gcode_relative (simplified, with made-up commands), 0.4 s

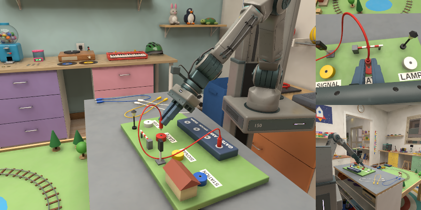R 394 -527 873, 19 -66 -73, -95 -31 4, 12. Base. Camera 1051 -601 1187, -93 8 -37, 8 100 0

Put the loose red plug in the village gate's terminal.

G91 G1 X-0.1 Y-0.7 Z-2.9 A0.3 B-0.3 C0.0 S0.5
